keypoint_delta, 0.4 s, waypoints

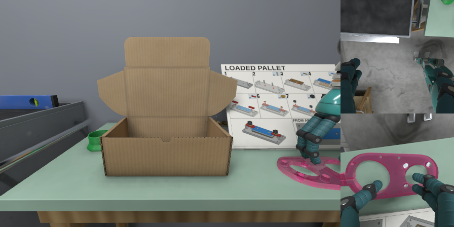R 354 164 262, -3 100 -1, -100 -3 7, 54, tips 0 -36 146, 12 35 147, -12 35 147. L -480 -120 128, 0 100 0, 100 0 0, 126, tips 0 75 145, 12 -74 147, -12 -74 147. Base. Head 0 14. Camera 1070, 0 25 97, 100 0 0

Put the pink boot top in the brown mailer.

R496527499506500499497501501t500500500i500500500m500500500 L500500500 B500500500 E501500
